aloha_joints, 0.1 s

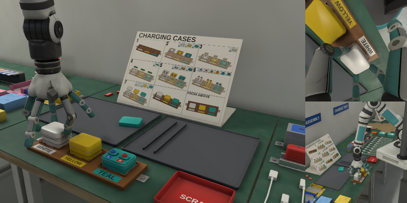R joints -45 39 129 0 12 -66, 322 268 59, 0 0 -100, -37 93 0, 72, tips 0 -43 147, 101 -33 138, 25 36 147, -26 36 147, -102 -33 138. Torso joints 781. Base. Camera 136 -395 370, 57 74 -35, 79 -61 2
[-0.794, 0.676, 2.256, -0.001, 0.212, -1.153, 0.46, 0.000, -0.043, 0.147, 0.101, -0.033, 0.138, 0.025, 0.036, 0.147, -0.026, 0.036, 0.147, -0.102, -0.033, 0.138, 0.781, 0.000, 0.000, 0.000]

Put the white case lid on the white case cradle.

[-0.792, 0.692, 2.249, 0.000, 0.203, -1.155, 0.36, 0.000, -0.040, 0.146, 0.101, -0.033, 0.138, 0.024, 0.034, 0.146, -0.024, 0.034, 0.146, -0.102, -0.033, 0.138, 0.781, 0.000, 0.000, 0.000]
